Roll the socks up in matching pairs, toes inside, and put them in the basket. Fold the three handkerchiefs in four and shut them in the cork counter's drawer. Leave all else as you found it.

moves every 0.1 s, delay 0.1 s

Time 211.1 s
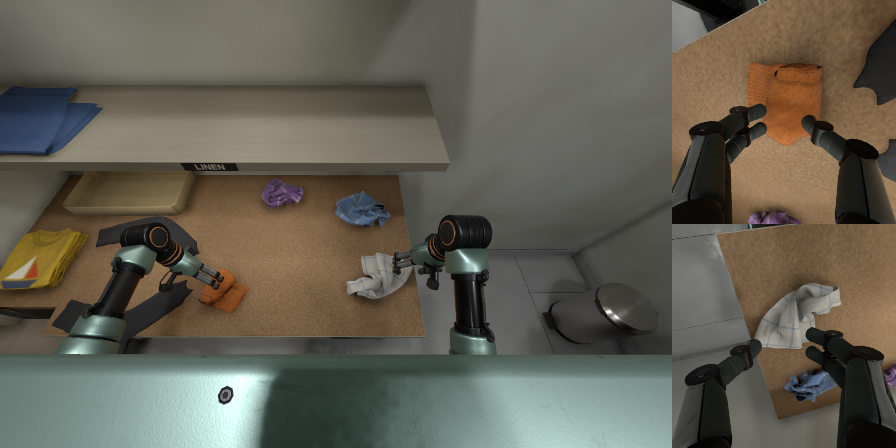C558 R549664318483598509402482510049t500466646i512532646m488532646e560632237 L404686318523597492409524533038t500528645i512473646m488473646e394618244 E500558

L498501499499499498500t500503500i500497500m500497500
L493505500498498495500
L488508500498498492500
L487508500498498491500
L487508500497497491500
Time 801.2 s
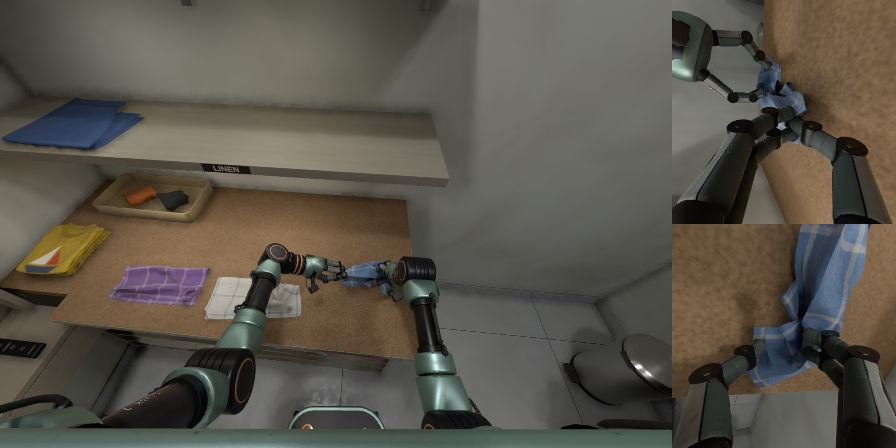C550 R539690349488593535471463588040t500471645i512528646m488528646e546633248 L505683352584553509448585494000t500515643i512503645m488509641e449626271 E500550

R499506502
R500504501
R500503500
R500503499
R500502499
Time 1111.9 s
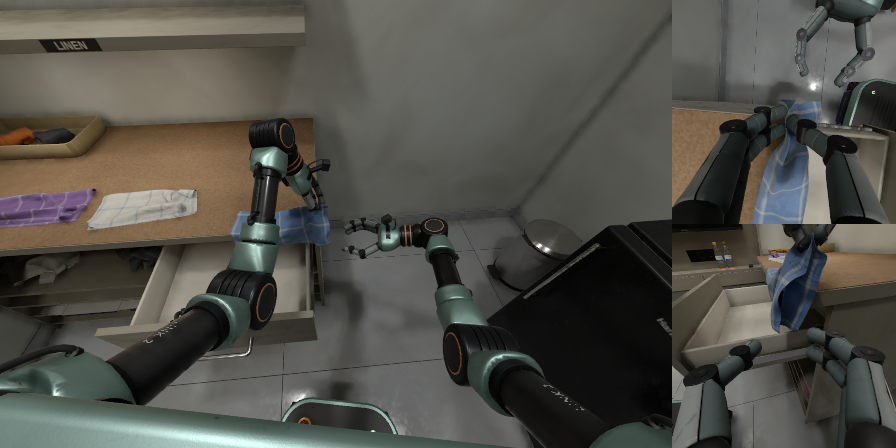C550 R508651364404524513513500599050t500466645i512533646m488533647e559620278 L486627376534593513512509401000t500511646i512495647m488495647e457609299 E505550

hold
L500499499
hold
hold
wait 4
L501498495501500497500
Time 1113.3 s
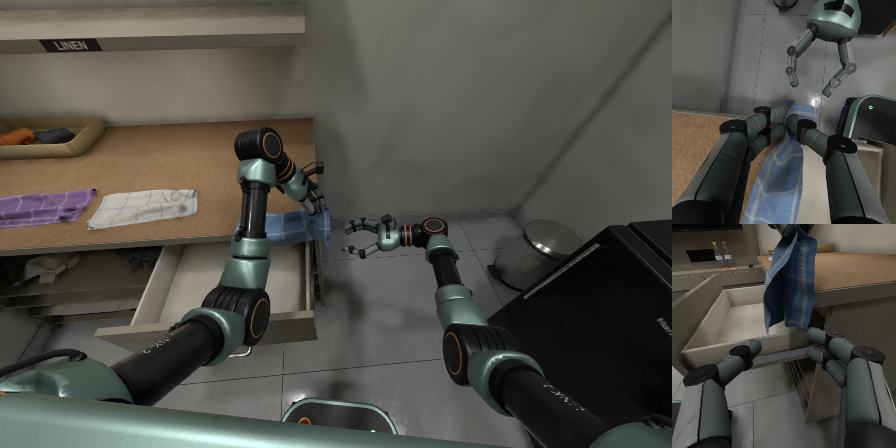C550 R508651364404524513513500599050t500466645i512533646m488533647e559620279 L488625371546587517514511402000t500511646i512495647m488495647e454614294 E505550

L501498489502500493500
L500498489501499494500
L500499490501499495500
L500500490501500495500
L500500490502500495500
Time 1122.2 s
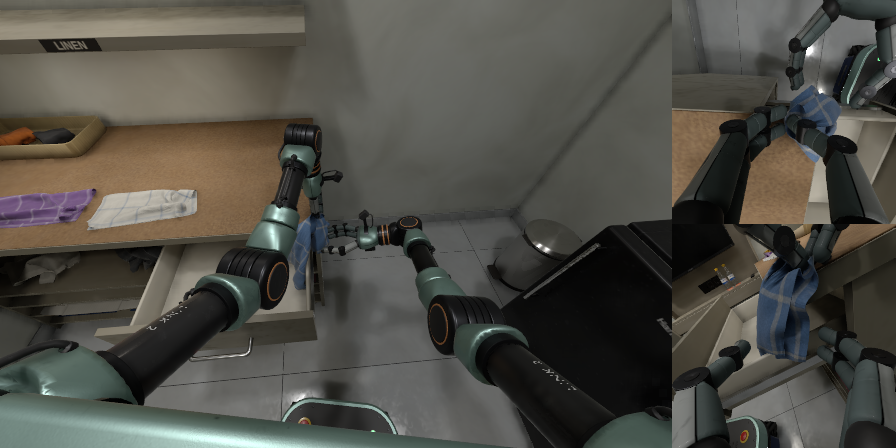C550 R493656365403525505514536592075t500453645i512546646m488546647e552612288 L485639381507600500508500400000t500512647i512495647m488496647e463600305 E505550

R494500497
R494500497
R495499497
R495499496
R494499496
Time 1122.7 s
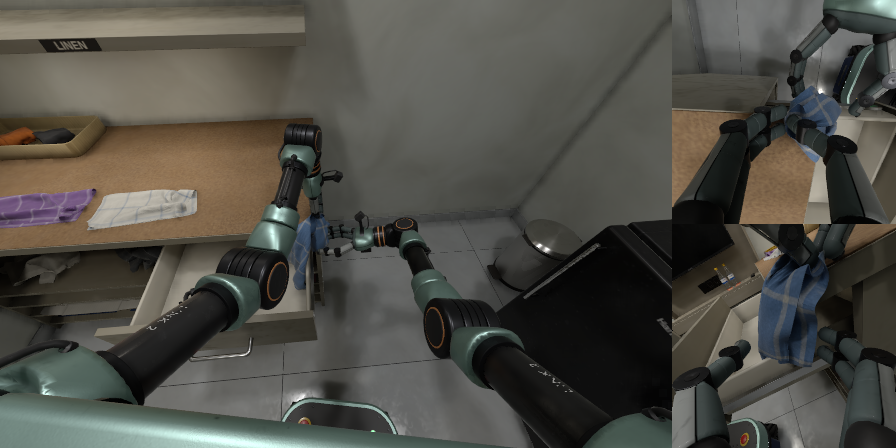C550 R491657364403525505514536592075t500453645i512546646m488546647e551612287 L485639381507600500508500400000t500512647i512495647m488496647e463600305 E505550

hold
hold
hold
hold
hold
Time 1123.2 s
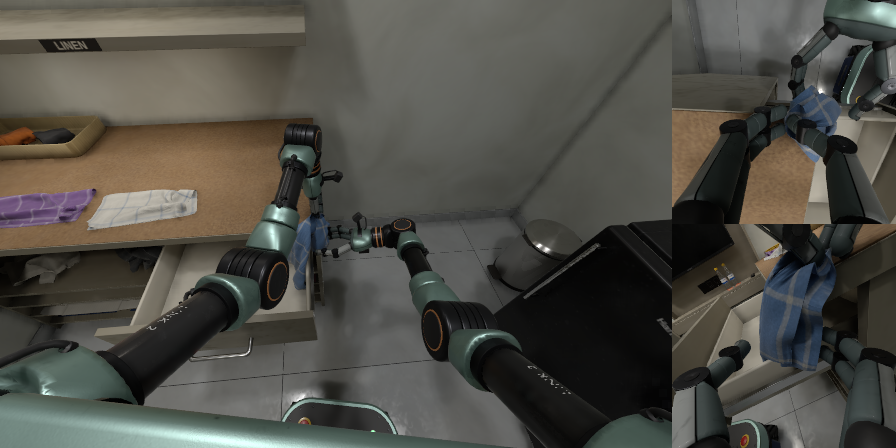C550 R489657364403525505514536592075t500453645i512546646m488546647e550613286 L485639381507600500508500400000t500512647i512495647m488496647e463600305 E505550

hold
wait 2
R501498496
R501498494
R501498493
R500497493
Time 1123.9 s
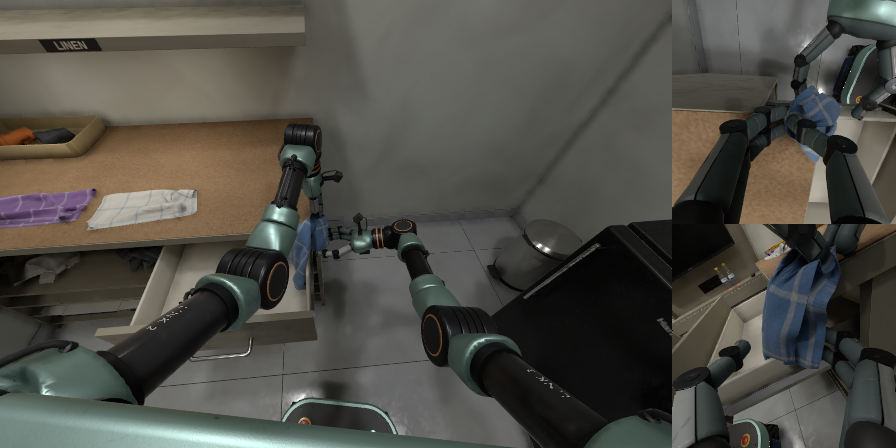C550 R490656362403525505514536592075t500453645i512546646m488546647e550615284 L485639381507600500508500400000t500512647i512495647m488496647e463600305 E505550

R500498493
R500497493
R500497493
R500497493
R500498493
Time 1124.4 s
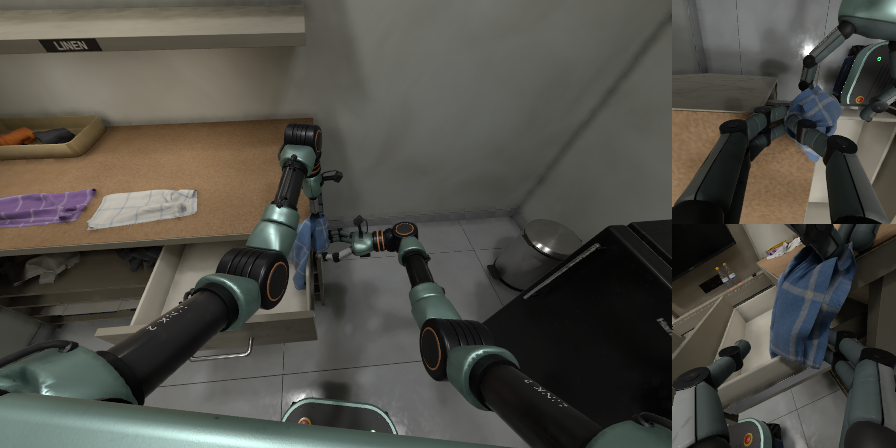C550 R490656359403525505514536592075t500453645i512546646m488546647e549618280 L485639381507600500508500400000t500512647i512495647m488496647e463600305 E505550

R500498493
R500497494
R501497494500499500500
R502497494500497500500
R502497494500497500500
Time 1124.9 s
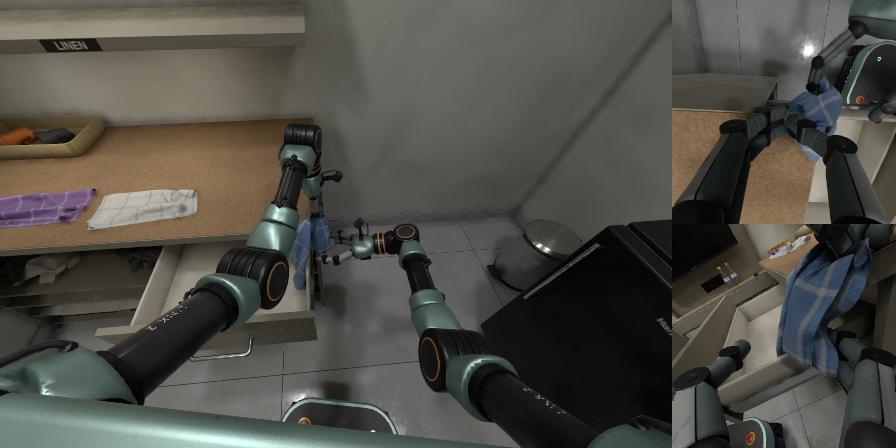C550 R490655357403525504513536592075t500453645i512546646m488546647e548620277 L485639381507600500508500400000t500512647i512495647m488496647e463600305 E505550

R502497494500498500500
R501497494500498500500
R501497494500497500500
R502496494500497500500
R502497494500498500500
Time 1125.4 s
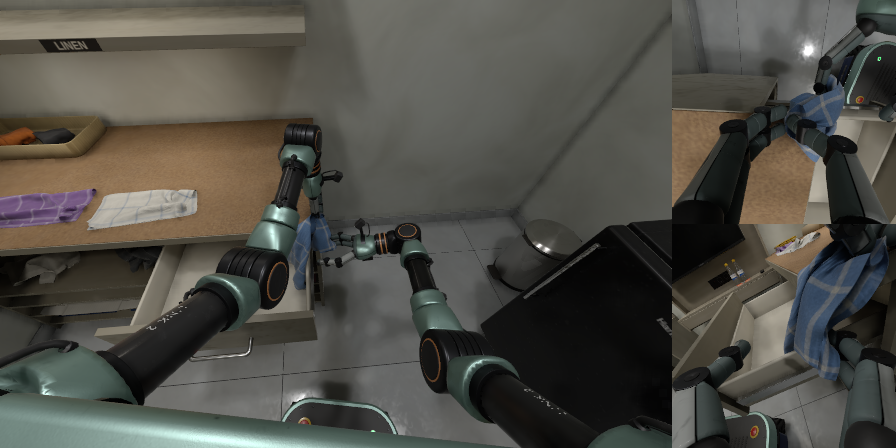C550 R491654354403525499508536593075t500453645i512546646m488546647e549620277 L485639381507600500508500400000t500512647i512495647m488496647e463600305 E505550

R501497494500498500500
hold
R500498498
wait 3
R501499500t500505500i500495500m500496500
R502498501m500495500
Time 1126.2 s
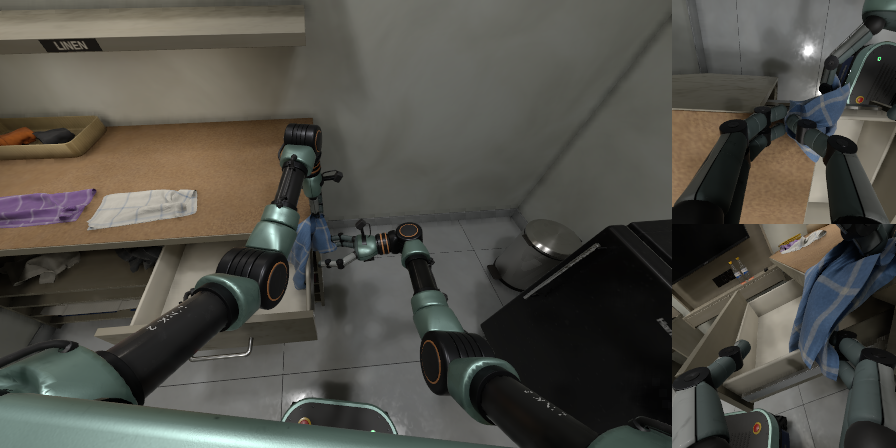C550 R491653353403525497507536593074t500454645i512545646m488545647e549621276 L485639381507600500508500400000t500512647i512495647m488496647e463600305 E505550

R502497502t500505500i500495500m500495500
R502497502t500505500i500495500m500495500
R502497502t500505500i500495500m500495500
R502497502t500505500i500495500m500495500
R502498502t500505500i500495500m500495500
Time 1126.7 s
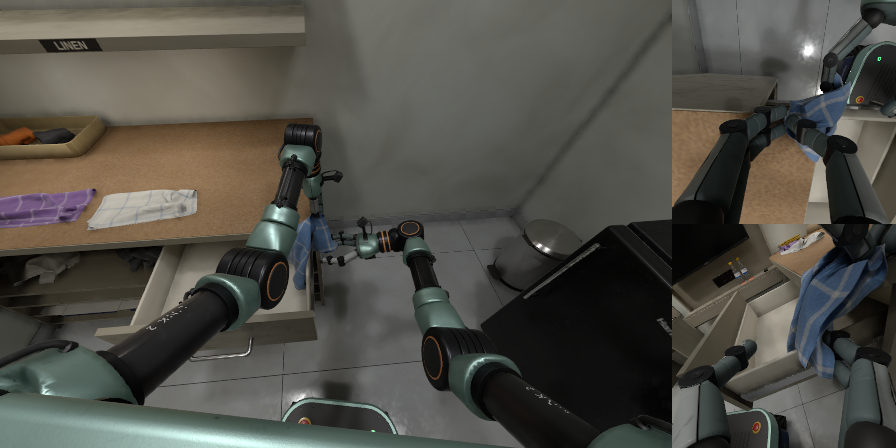C550 R493652354403525497507536593058t500462645i512537646m488537647e550620278 L485639381507600500508500400000t500512647i512495647m488496647e463600305 E505550

R502498502t500505500i500495500m500495500
R501499502t500505500i500495500m500495500
R500499502t500505500i500495500m500495500
R500500502t500505500i500495500m500495500
R500500502t500505500i500495500m500495500
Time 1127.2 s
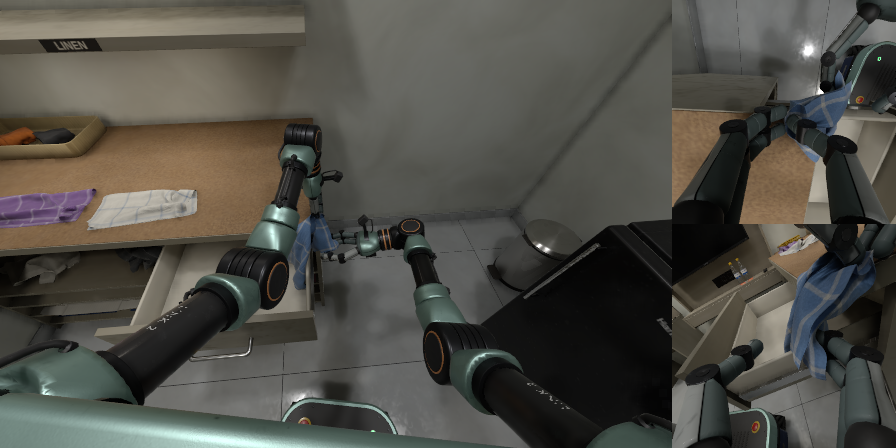C550 R493652356403525497507536593044t500470645i512530646m488531647e551619280 L485639381507600500508500400000t500512647i512495647m488496647e463600305 E505550

R501500502t500505500i500495500m500495500
R501500502t500505500i500495500m500495500
R500500502t500505500i500495500m500495500
R500500502t500505500i500495500m500495500
R500500502t500505500i500495500m500495500
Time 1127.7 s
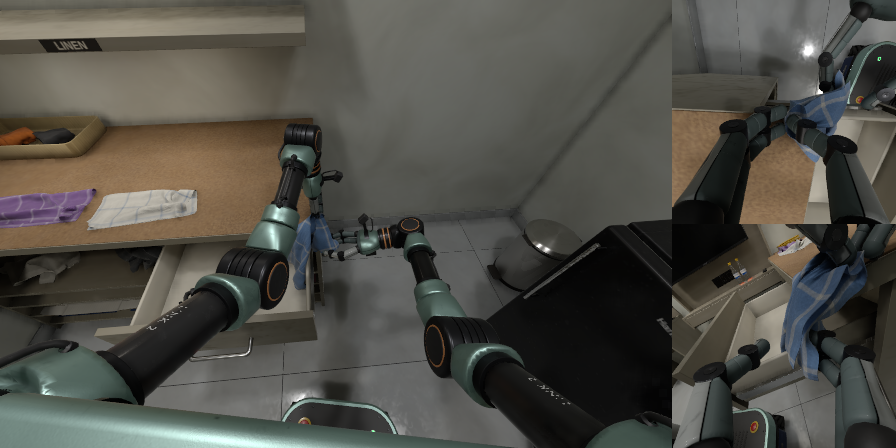C550 R493653357403525497507536593029t500477645i512523646m488523647e551617282 L485639381507600500508500400000t500512647i512495647m488496647e463600305 E505550

R500500502t500505500i500495500m500495500
R500500502t500505500i500495500m500495500
R500500502t500505500i500495500m500495500
R500500502t500504500i500495500m500495500
R500500501t500505500i500495500m500495500
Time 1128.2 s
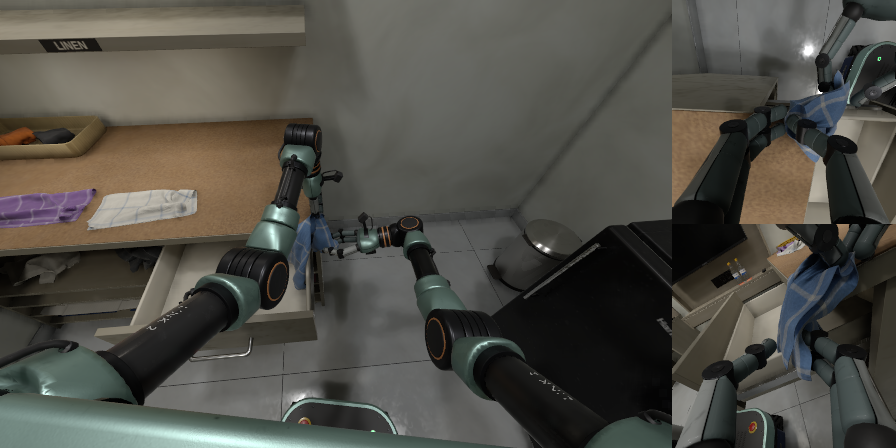C550 R493654359403525498507536593016t500484645i512517647m488517647e551615284 L485639381507600500508500400000t500512647i512495647m488496647e463600305 E505550

R500500501t500504500i500495500m500495500
R500500502t500504500i500495500m500495500
R501500502t500505500i500495500m500495500
R501499502i500495500m500494500
Rt500505500i500495500m500494500
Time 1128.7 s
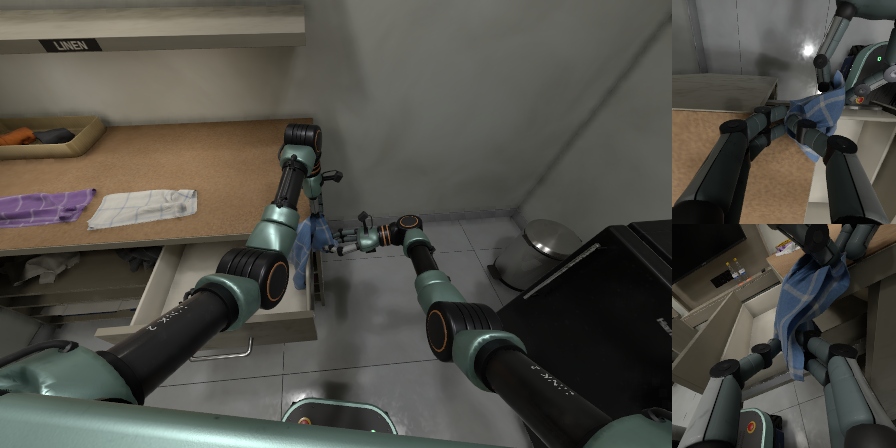C550 R494654360403525497507536593003t500490645i512510647m488510647e552613286 L485639381507600500508500400000t500512647i512495647m488496647e463600305 E505550

R499499499t500505500i500495500m500494500
Rt500505500i500495500m500494500
Rt500506499i500494499m500493499
R500498499t500502499i500497499m500496499
Rt500513494i500490496m500489495
Rt500522488i500483491m500482490
Rt500528483i500478488m500477487
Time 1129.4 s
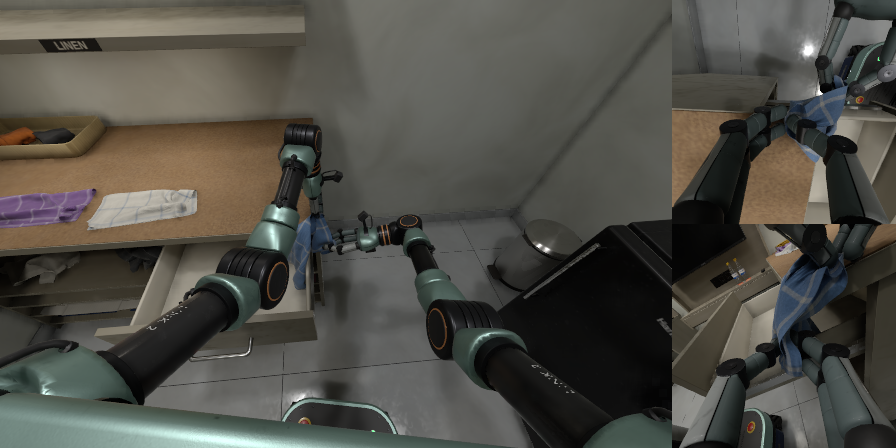C550 R493654361403525498507536593000t500493646i512506648m488505648e552613287 L485639381507600500508500400000t500512647i512495647m488496647e463600305 E505550

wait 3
R500497499 L500496499
R500490499e501491503 L500490499e499491502
R500481498e501482503 L500481499e499482502
R500474498e500476502 L500475499e499476502
R500472497e500477501 L500472498e499475502
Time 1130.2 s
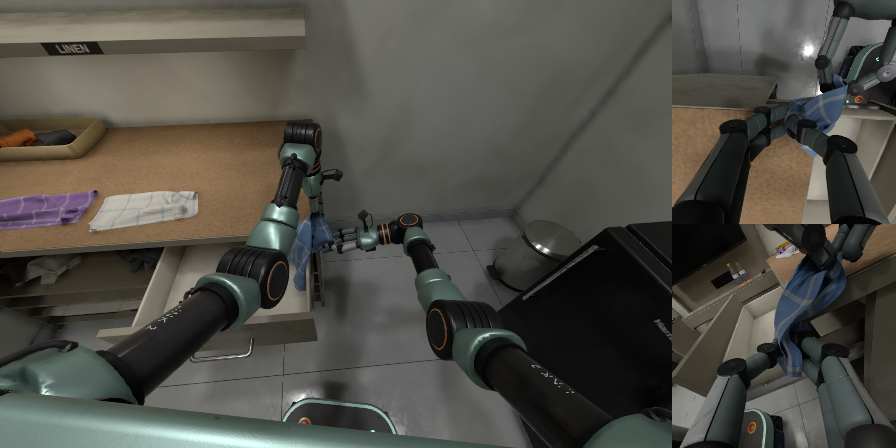C550 R493653361403525497507536593000t500495646i512505647m488505648e552612286 L485638381507600501508500400000t500512647i512495647m488496647e464598305 E505550

R500473498e500477501 L500473499e499475502
R500478498e501475504 L500478499e499477502
R500485499e502475507 L500486499e499481500
hold
L499499499
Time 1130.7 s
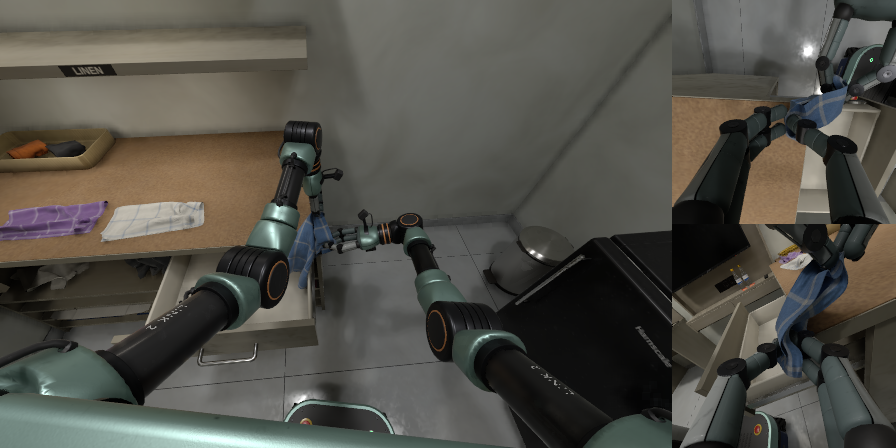C550 R493654361403525497507536593000t500495646i512505647m488505648e552612287 L485639381507600500508500400000t500512647i512495647m488496647e464599305 E505550

hold
hold
hold
R501495498 L501494497501500497500
R503493497501500500500 L502490495502500494500
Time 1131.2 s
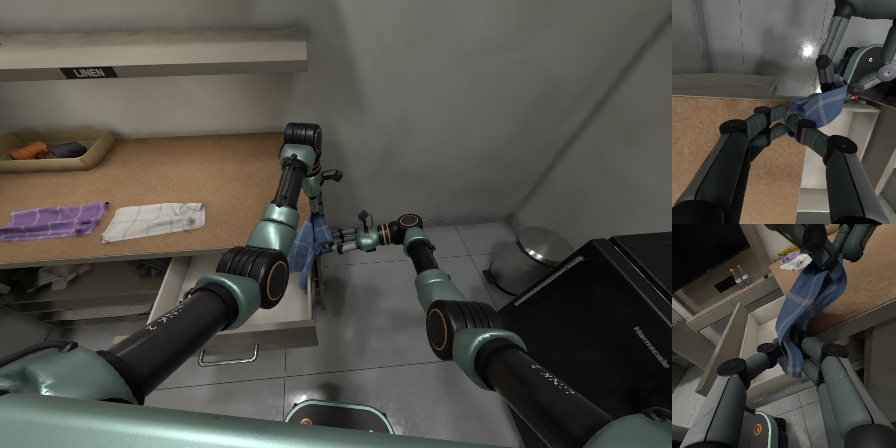C550 R493654361403525498507536593000t500495646i512505647m488505648e552613287 L485639381507600500508500400000t500512647i512495647m488496647e463599305 E505550

R504491497502501499500 L501488494503500493500
R504491497 L502488494503500494500
R504491497501501499500 L502488494503500494500
R504492498502501499500 L502488494503500493500
R504491498 L502488494502500493500
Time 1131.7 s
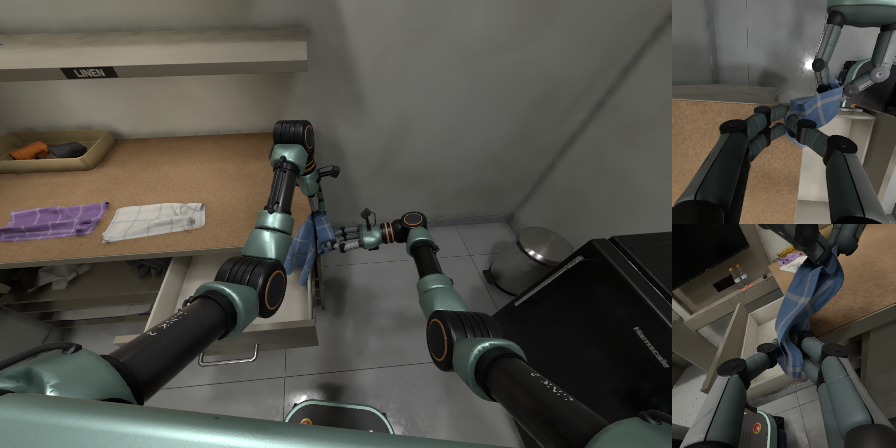C550 R495650360403526499508534593000t500495646i512505647m488505648e552616283 L486633379517598505509504400000t500512647i512495647m488496647e462604302 E505550

R504491498501500499500 L502488494502500493500
R504491498501500499500 L502488494502500493500
R504492498502501499500 L502489494503500494500
R504492497502501499500 L502488495503500494500
R504491497501501499500 L502489494503500493500
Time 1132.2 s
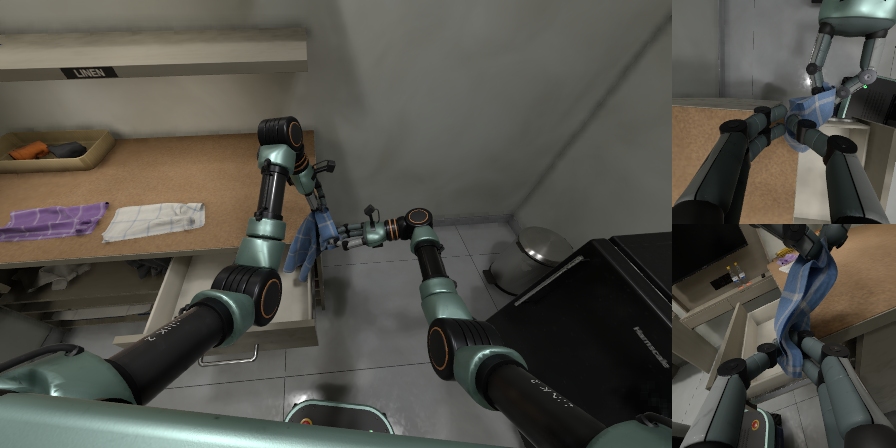C550 R498646359404528501511531594000t500495646i512505647m488505648e553619279 L488627376530595510509508401000t500512647i512495647m488496647e459608299 E505550

R506490498502501498500 L502489493502500494500
R508490498503501497500 L502490493502500494500
R509490497503502497500 L503491493502500494500
R508490497502502498500 L503492493502499494500
R508490497503501498500 L503491493502499495500
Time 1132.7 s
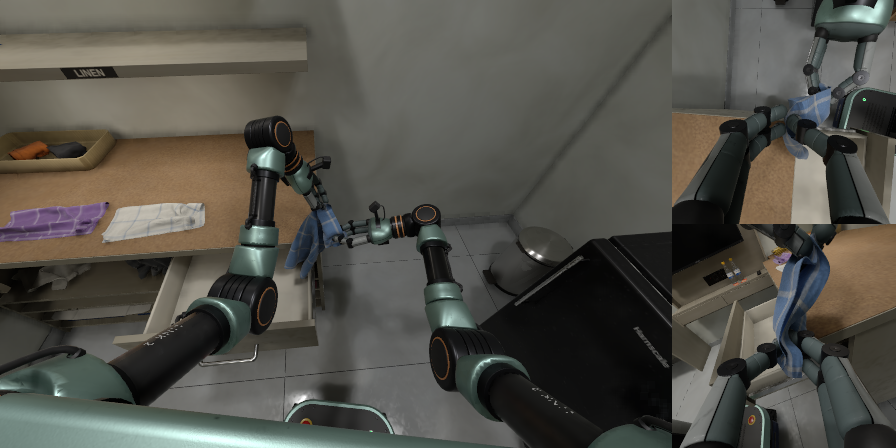C550 R501642359405532505514527595000t500495646i512505647m488505648e554621276 L489622373541590514511511401000t500512647i512495647m488496647e457611297 E505550

R509490497503501498500 L502491492502500495500
R509490498503502498500 L502492492502500494500
R508490498503502498500 L503492493502500494500
R508490498503502497500 L503491493502500494500
R508490497502501497500 L503491493503500494500
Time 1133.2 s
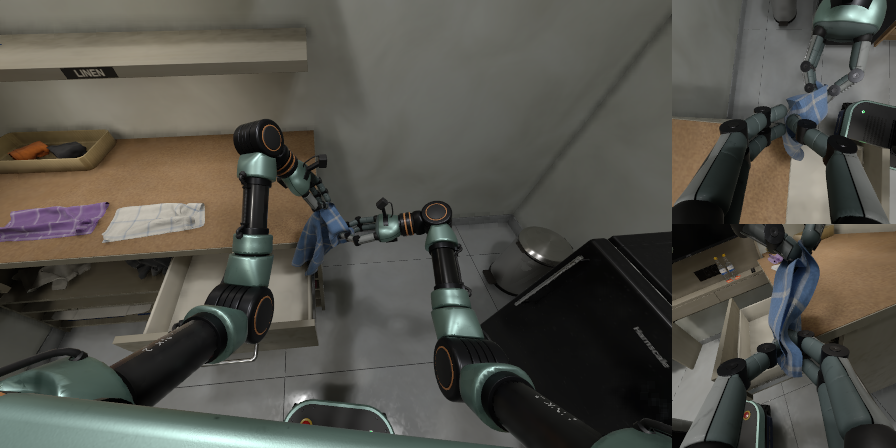C550 R506638358407535509518522596000t500495646i512505647m488505648e555623273 L491619370549586517512513402000t500512647i512495647m488496647e456613295 E505550

R508490497502501498500 L502492493503500495500
R508490498503502498500 L502492492502500495500
R509490498503502498500 L503491492502500494500
R508490497503501497500 L503491493502500494500
R508490497503502497500 L502494493502500495500
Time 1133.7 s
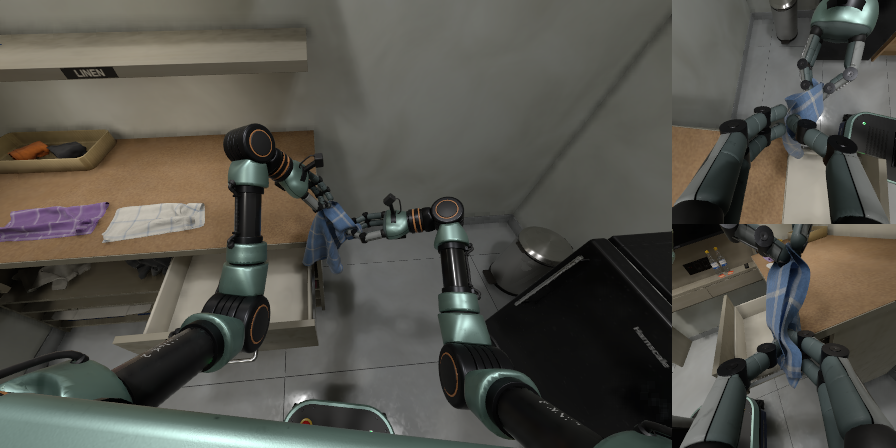C550 R511633358409539514522516596000t500495646i512505647m488505648e557624271 L492614367558579521514516402000t500512646i512495647m488496647e453617291 E505550

R508490497504502497500 L502496493502500495500
R508490497504502496500 L502497493502500495500
R508489497504502496500 L502497494502500495500
R508489497504503496500 L502497493502500495500
R508490497504503497500 L503497493502500495500
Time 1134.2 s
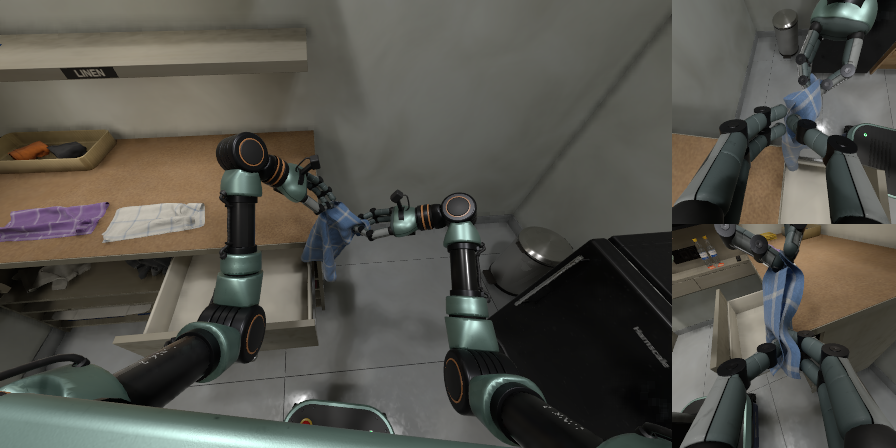C550 R514628357412544519526509596000t500495646i512505647m488505648e559625269 L494612364564573524516518403000t500511646i512495647m488496647e452619288 E505550

R508490497504502497500 L503497493502500495500
R508490497504502496500 L503497493502500495500
R508490497504502496500 L502497493502500495500
R508490497504503496500 L502497493502500495500
R507490497504502497500 L502497493502499496500
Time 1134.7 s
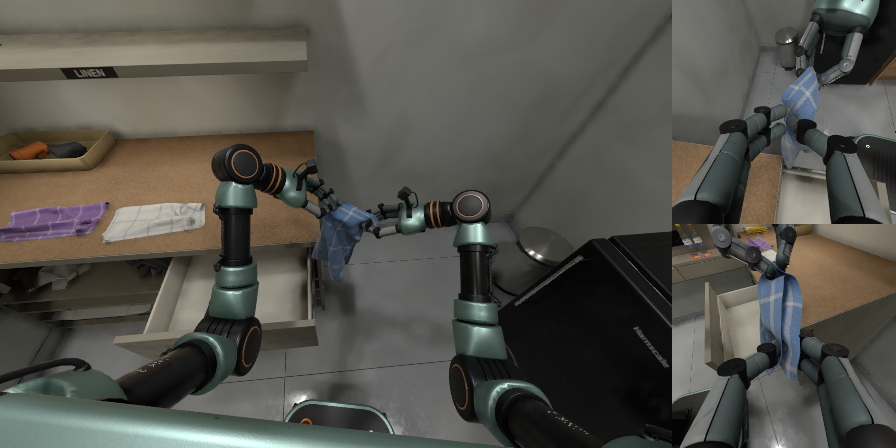C550 R519623356417548527531499595000t500495646i512505647m488505648e562626267 L495611361571566527518520404000t500512647i512495647m488496647e450623283 E505550

R507490497504502497500 L502497493502500496500
R507490497505503496500 L502498494501500496500
R505489497505503496500 L501500496501500497500
R503488497504502496500 L500501496501500497500
R503489497504502496500 L500501495501500497500
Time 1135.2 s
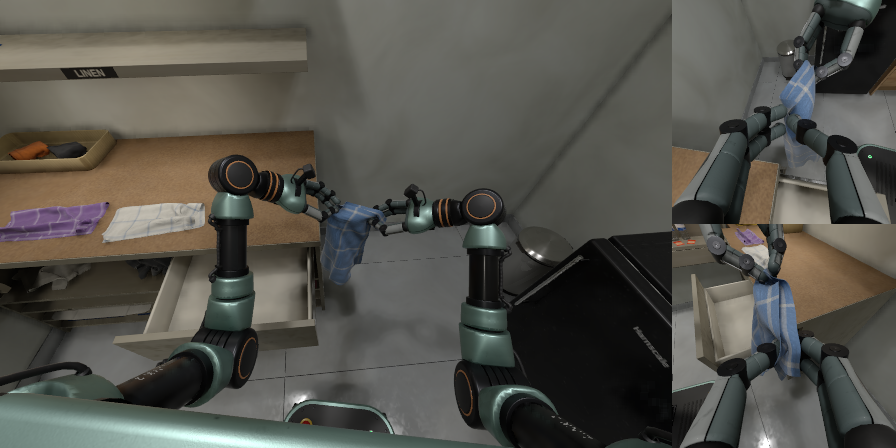C550 R523619355421551535535490593000t500495646i512505647m488505648e563627265 L496610359574560528520521404000t500512647i512495647m488496647e449625280 E505550

R503488497504503496500 L500501495501500497500
R504488496504503496500 L501501495502500497500
R504488496505503496500 L501501496502500497500
R504490497504502497500 L500501496501500497500
R502493498502501498500
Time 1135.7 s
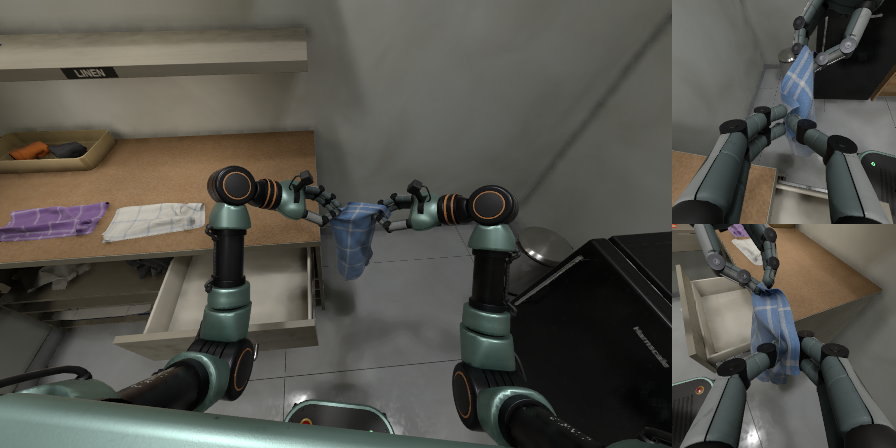C550 R525613354427554542538481590000t500495646i512505647m488505648e562628265 L497611357578556530521522405000t500512647i512495647m488496647e447627276 E505550

L499500498
hold
hold
hold
hold
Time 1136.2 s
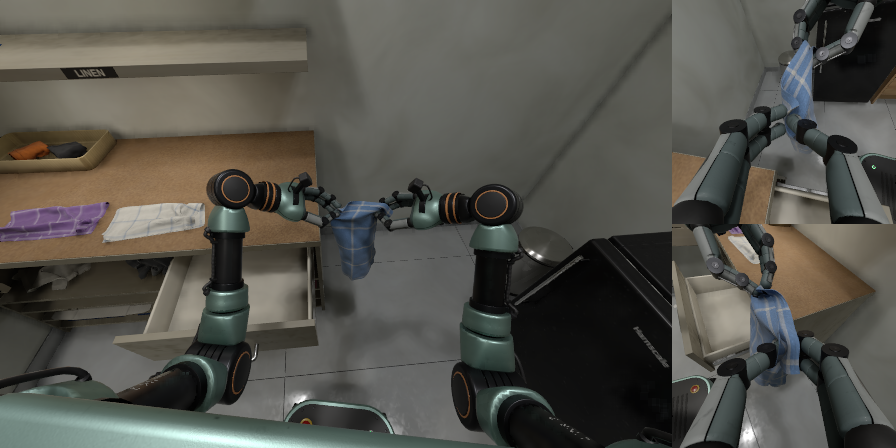C550 R525612354428554544539479590000t500495646i512504647m488505648e561627265 L497612356578554530521522405000t500512647i512495647m488496647e446627275 E505550

hold
hold
L500499499
hold
hold
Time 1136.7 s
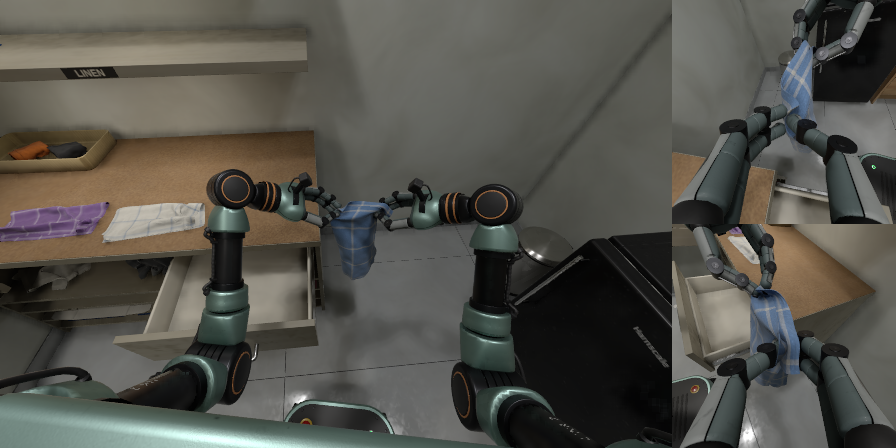C550 R525612354428554544539479590000t500495646i512504647m488505648e561627265 L497612356578554530521522405000t500512647i512495647m488496647e446627275 E505550

hold
hold
R502499499 L498499499
R503499499 L497499499
R503499499 L496499499
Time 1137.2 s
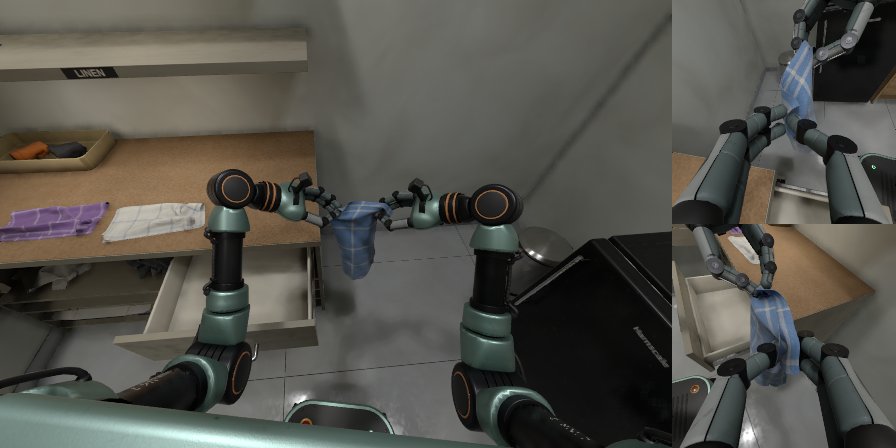C550 R525612354428554544538479590000t500495646i512504647m488505648e562627265 L497612356578554530521522405000t500512647i512495647m488496647e446627275 E505550

R503499499 L496499499
hold
hold
hold
hold
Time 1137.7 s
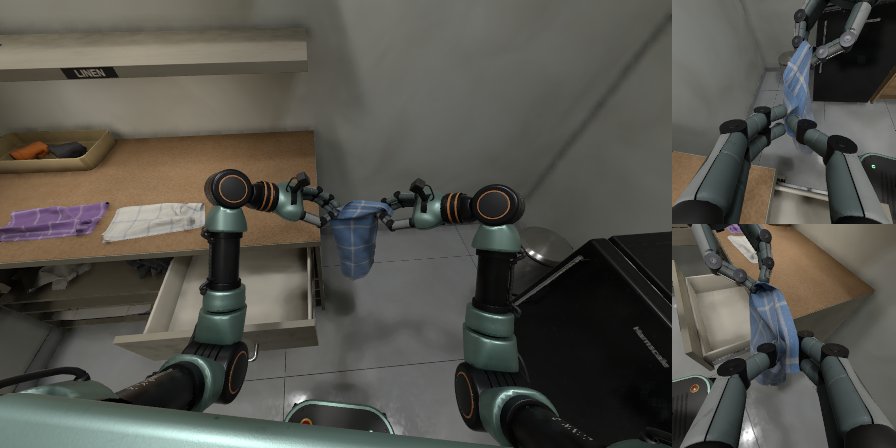C550 R526612354428554544539479590000t500495646i512504647m488504648e563627265 L496611356579554530521522405000t500512647i512495647m488495647e445627275 E505550

R501498498
hold
hold
hold
hold
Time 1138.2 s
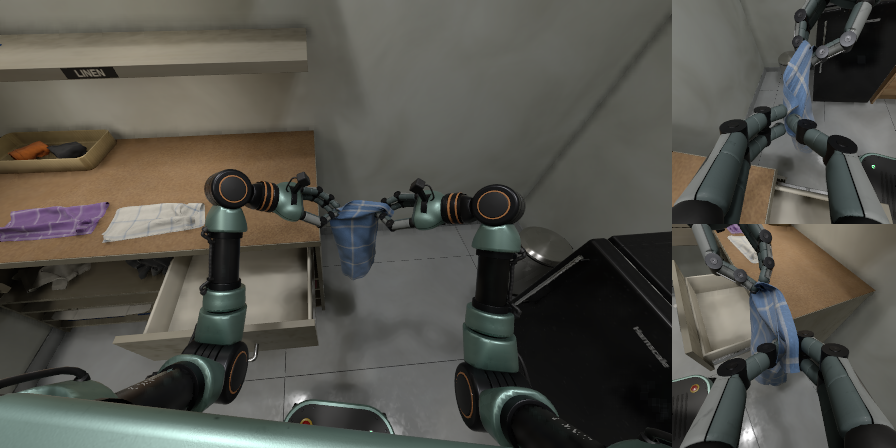C550 R526612354428554544539479590000t500495646i512504647m488504648e563627265 L496611356579554530521522405000t500512647i512495647m488495647e445627275 E505550

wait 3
R502499494501500499500 L499500495
R503499489 L500500490501499500500
R503499486501501498500 L501500487
R503498486500501498500 L501500487
R502499487500500498500 L500501487500500499500
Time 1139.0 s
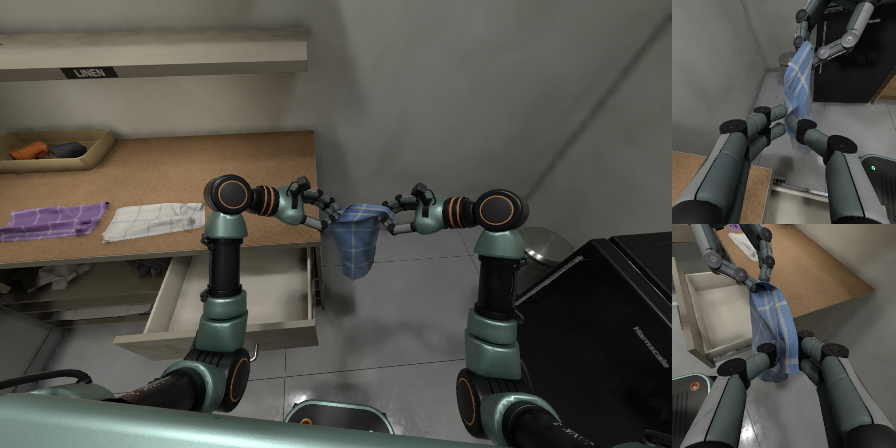C550 R527612351430555545539477589000t500495646i512504647m488504648e563628262 L497612353579553531522522405000t500512647i512495647m488495647e446629272 E505550

R502500488500500498500 L500501488500499499500
R502500488501500498500 L500501488
R503499487501500498500 L501500487501499500500
R503499487500500498500 L501500486
R502499487500501498500 L501500487
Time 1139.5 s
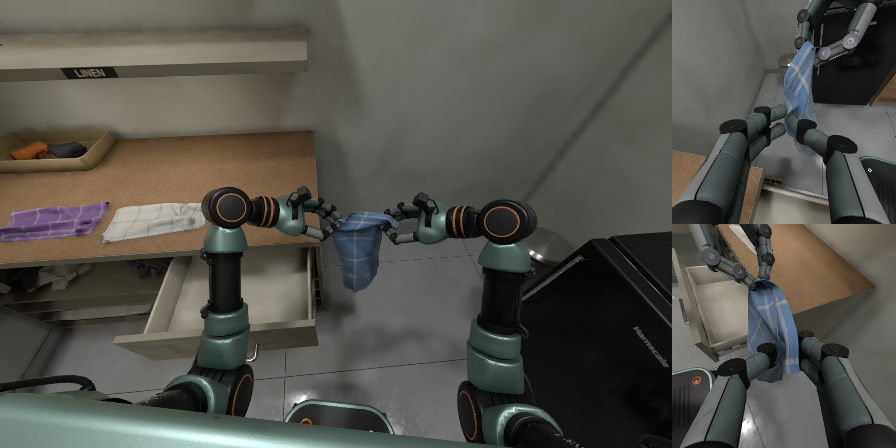C550 R528613345432558545538475589000t500495646i512504647m488504648e563630258 L497612348579552532524522405000t500512647i512495647m488495647e449630266 E505550

R502499487500501498500 L501500488500500499500
R502499487500500498500 L501500488
R502500487500500498500 L501500487501499499500
R502500487501500498500 L501500488
L501500491
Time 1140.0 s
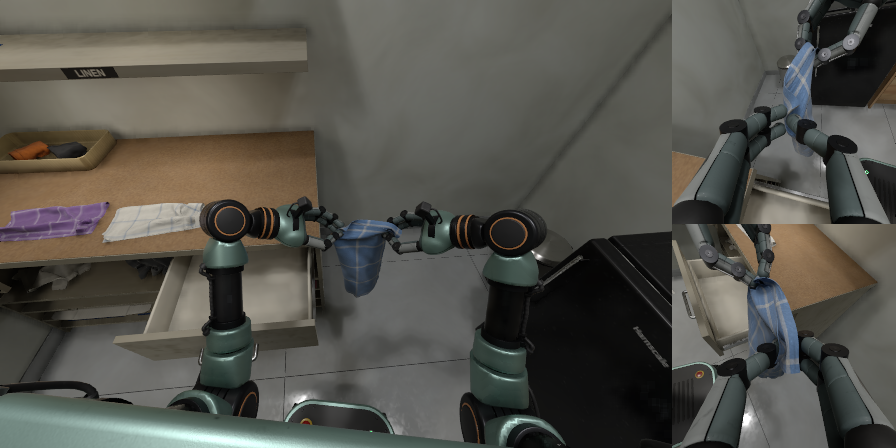C550 R529613338435560546539474589000t500495646i512504647m488504647e563632252 L499613341579551534525523406000t500512647i512495647m488495647e453632258 E505550

R501499496500500499500
R500499499
hold
hold
B501505502
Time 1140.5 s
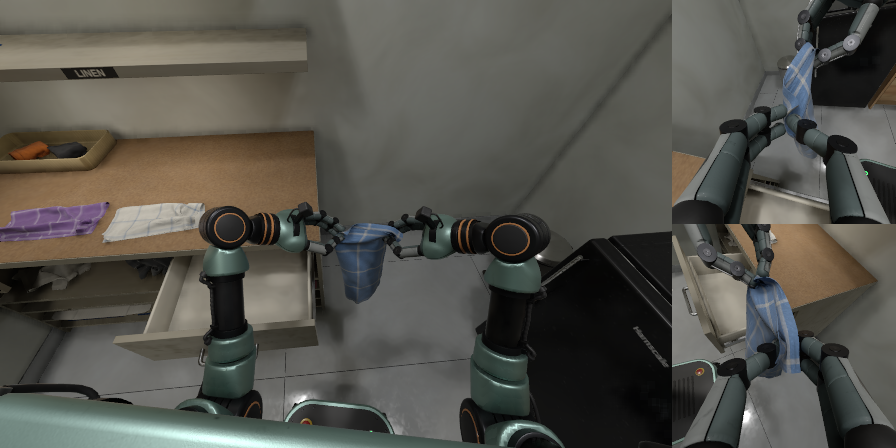C550 R529613337436561546538473588000t500495646i512504647m488504647e563632252 L499613340579551534525523406000t500512647i512495647m488495647e453632257 E505550

B503515507
B506530514
B509543520
B511555525
B512561529
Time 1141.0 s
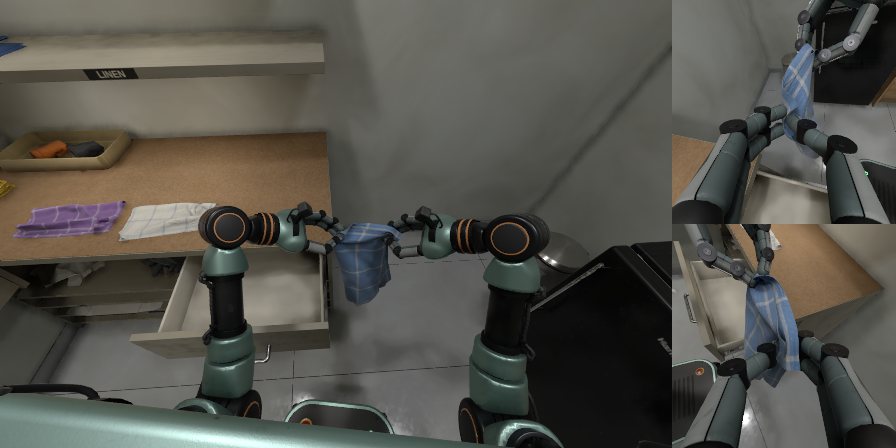C550 R528613338435561546538473588000t500495646i512504647m488504647e560632253 L498613340579551534525523406000t500512647i512495647m488495647e451632258 E505550

B511561529
Rt500526484 B511561529
B510555526
B509547523
B507536517
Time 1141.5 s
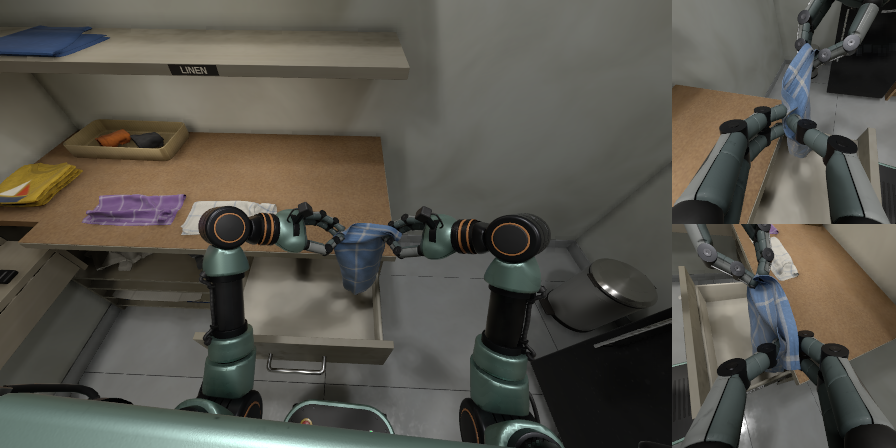C550 R529613337436561546538473588000t500495646i512504647m488505648e561632253 L499613340580550534525523406000t500512647i512495647m488495647e452632257 E505550

B505522510
hold
hold
hold
hold
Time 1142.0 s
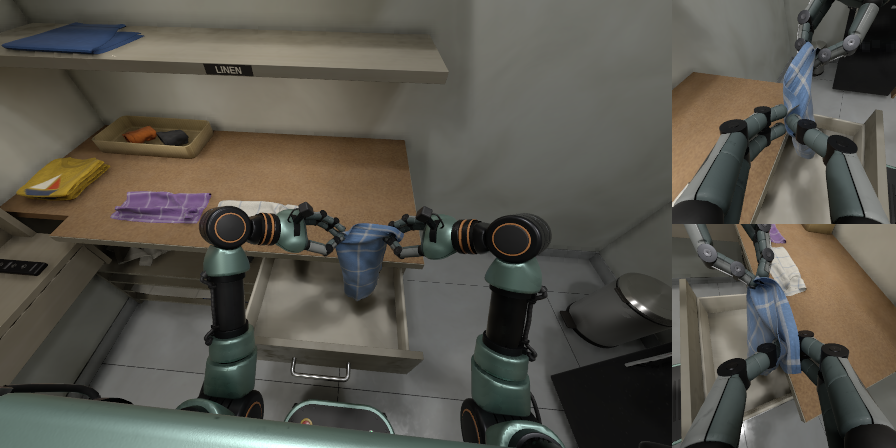C550 R529613337436561546538473588000t500495646i512504647m488505648e563632252 L499613340579551534525523406000t500512647i512495647m488495647e454632257 E505550

hold
hold
hold
hold
hold
